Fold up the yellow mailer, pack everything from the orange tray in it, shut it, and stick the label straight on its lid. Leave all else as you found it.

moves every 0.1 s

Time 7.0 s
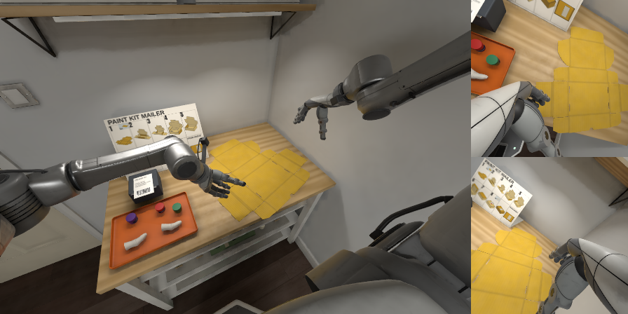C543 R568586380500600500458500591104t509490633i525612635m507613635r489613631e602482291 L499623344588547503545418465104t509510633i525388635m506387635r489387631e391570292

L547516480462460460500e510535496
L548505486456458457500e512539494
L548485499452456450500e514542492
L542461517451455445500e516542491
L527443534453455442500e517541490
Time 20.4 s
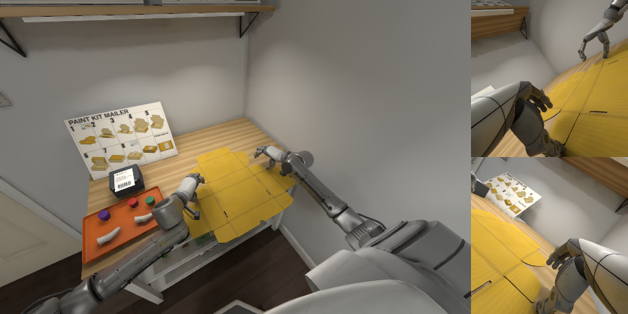C543 R536657410470589535442454567069t511506634i525591636m506591635r489592631e598630296 L459657365509589545482546413066t512492634i525410636m506409635r489408631e396629252

Rt501503500 Lt500501501
Rt501503500 Lt500500501
Rt501503500
Rt500503500 Lt500499500
hold
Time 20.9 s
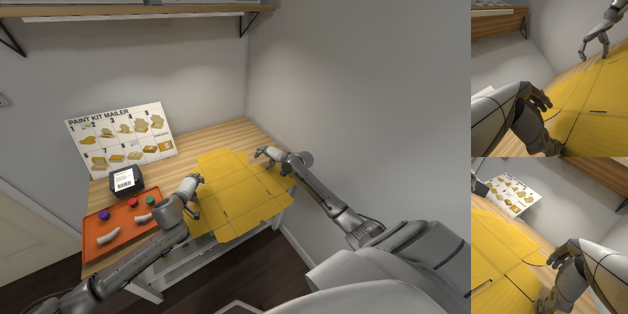C543 R536657410470589535442454567064t512510634i525591636m506591635r489592631e598630295 L459657365509589545482546413066t512491634i525410636m506409635r489408631e395629252

R500498500501498501500 L499496500500498500500t500499500
R501495502502491503500 L498485500499492500500t500499500
R502493504504485505500e527467522 L505476498497487500500
R505491504505482507500e521468525 L526481490493486501500
R504491504505482508500 L548489483490488502500t500499500
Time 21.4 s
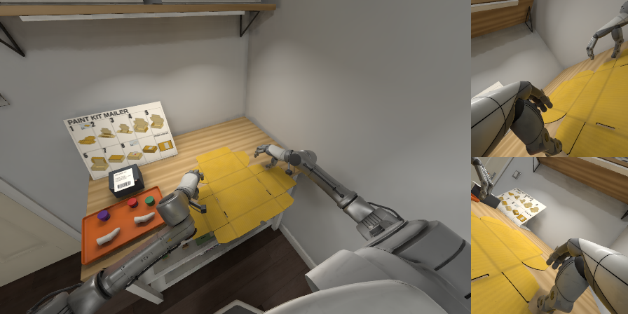C543 R537656411459585533434448554063t512511634i525591636m506591635r489592631e607621301 L463651363503591541495541409064t512490634i525410636m506409635r489408631e401630255

R502492504506482510500 L561495480488489503500e556508527
R500495504506483511500 L565497479488490503500e562504527
R499499503506485513500 L566498478488490503500e566501524
R498500502506487513500 L561499480489491502500e557494526
R498500500504492508500 L548507484492493502500e536487526
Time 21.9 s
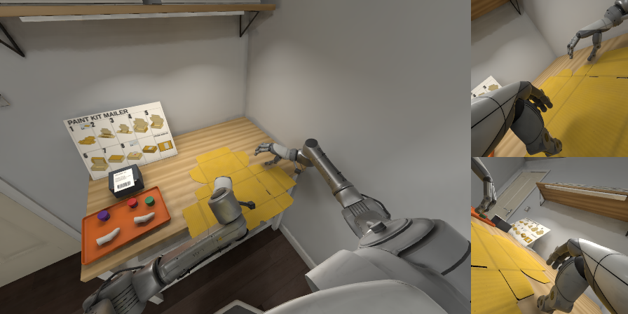C543 R536654413436571528435430528063t512511634i525591636m506591635r489592631e597622309 L493650352494597522511522403064t512489634i525410636m506409635r489409631e431632266

L531517490495496502500e516484523
R498498498 L513522496498498502500e501486516
L502523500500500501500e493489512
L498520502501500500500e490490511
L498515502e491490510
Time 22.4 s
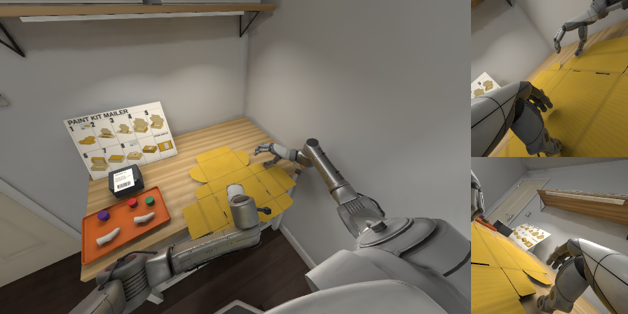C543 R536654413434570527435428526063t512511634i525591636m506591635r489592631e595622311 L501661351490598518514520403064t512490634i525410636m506409635r489409631e432626274

hold
L499504499
Lt500494500i500503500m500502500
Lt500490499i500506500m500503500
Lt500490499
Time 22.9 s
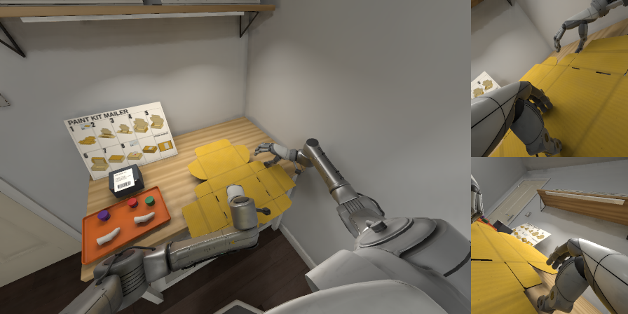C543 R536654413434570527435428526063t512511634i525591636m506591635r489592631e595622311 L501662351490598519514520403061t512488634i525411635m506410635r489409631e431624276

Lt500492500i500504500
R493499497 Lt500496500i500502500m500501500
R484499494 Lt500498500i500501500m500499500
R479500492 Lt500499500
R478500492
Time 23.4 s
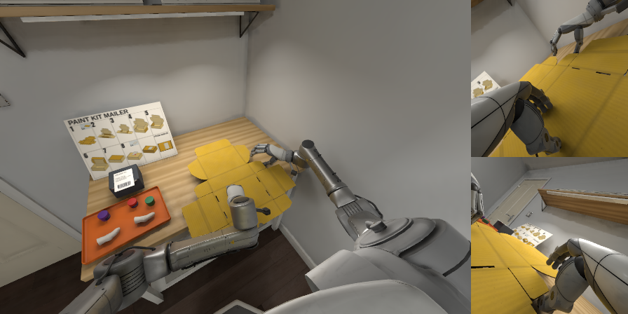C543 R530655411434570527435428526063t512511634i525591636m506591635r489592631e594624310 L501662351490598519514520403059t513486634i525411635m506411635r489409631e431624276

R485500494 L498504501495500498500t500501500i501500500
R492499496 L497504502489500495500
R492493495500498501500 L497505503486500492500i501499500
R488485492500496501500 L497506502485500491500
R484479489499491500500t500503501 L498507501489501494500
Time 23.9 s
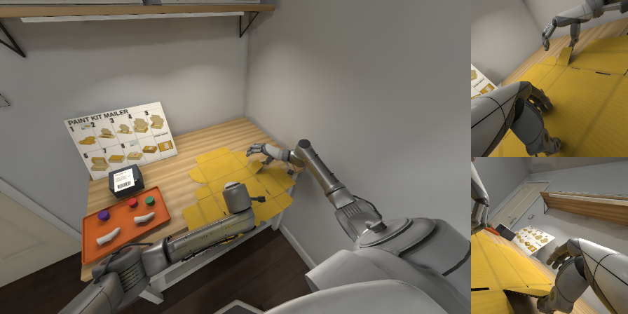C543 R524651409432570524434428523065t512510634i525591636m506591635r489592631e594624309 L500662352501600500516500401060t512487634i524411635m506411634r489409631e431623277

R482479487499485499500t500503501 Lt500501500
R480483487500482498500 Lt500502500i500498501m500498501
R477489485499481496500 L499507498498500500500i501497501
R481493488499485497500 Lm500497502
Rt500502500 Li501496501m501497502
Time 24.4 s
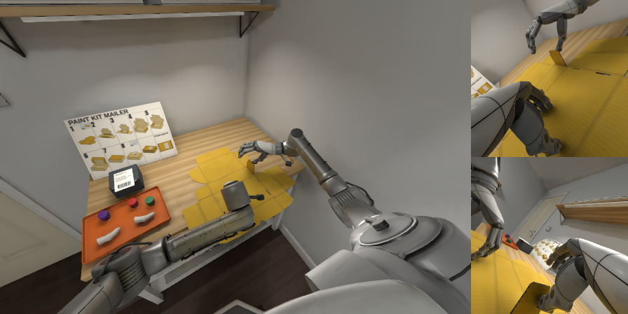C543 R515645402432573504427431504064t512511635i525591636m506591635r489592631e591619318 L500661352502600500515499401061t512489634i524412635m506411635r489409631e431623277

Li501495501m501496502
Rt500503499 L500508498
Li501494500
Lm500495501
L499500500500500500500i501494500
Rt500501500 Li501493500m500495502
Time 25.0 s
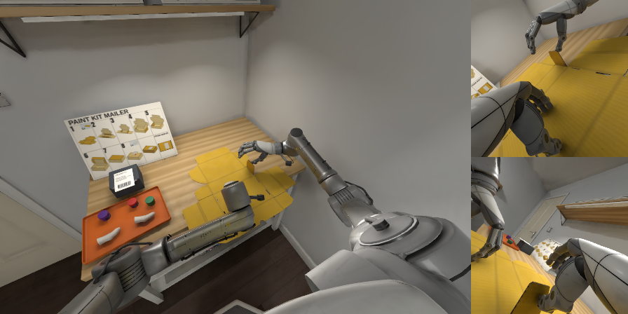C543 R515645402431573504427431504062t512512634i525591636m506591635r489592631e590619319 L500661352501600500516500401063t512489634i525409636m506410635r489409631e431623277

Li500497500m500495502
L500500498i500502500
Li499504500
R495500495500497499500t500500501 L500502497498500499500
R486501489500490496500 L500507496496501499500m501497500e498496503
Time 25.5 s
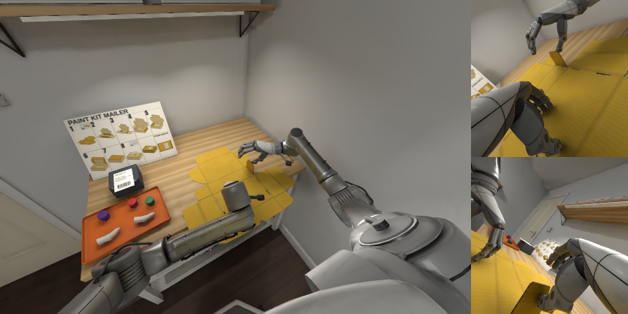C543 R514645401432573503427432503063t512512634i525591636m506591635r489592631e590619319 L500661352501600500516500401064t512489634i525409636m506408636r489409631e431623277

R478505485501486494500 L500509495496501499500m501498500e497495504
R475510485501488494500 L500509496m501500501
R478516487500493494500t500501499 L500509497497500499500m501502501
R483519490500497496500
R488516493500499497500 Li500502500m501503502
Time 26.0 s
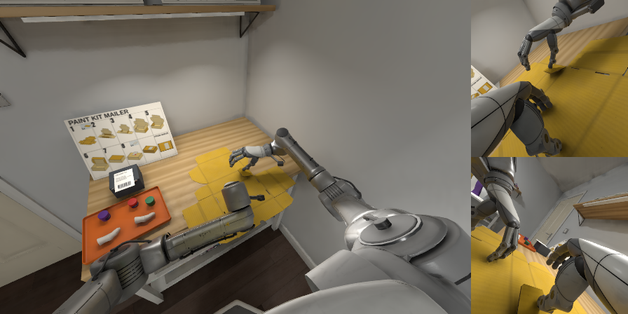C543 R504652395439579493421439490063t512512634i525591636m506591635r489592631e584618323 L501662352501600499516499401066t512489634i525408635m506405635r489409631e430622279

R494509496 Lm501504502
R502496498501501502500 L500508497m501505502
R513483498502500507500t500499500
R524472495503500512500 L500502497m501506502e498496504
R533467489504501514500t500498500 L500490497e495491509
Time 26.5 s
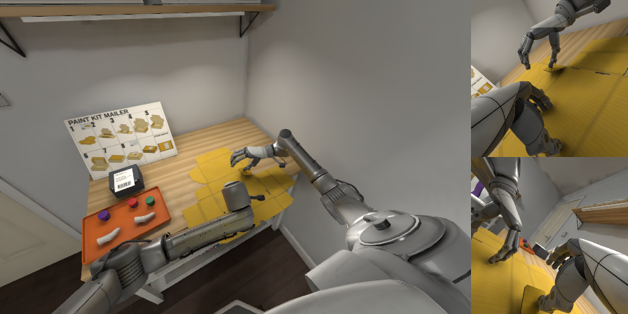C543 R508648393434575495426434489063t512512634i525591636m506591635r489592631e587620320 L501661352501600499516499401065t512489634i525410635m506406635r489409631e430621279

R539472478505502512500 L500482500497505499500m501507501e492487511
R543483462506504507500 L500478506499515499500i500499500m500502500
R541494448507505504500 L500483510500526500500m500498499
R534501438507506503500t500500501e541511431 L500489513501534500500m499497499
R526505435506506503500e534510427 L500494516501537500500
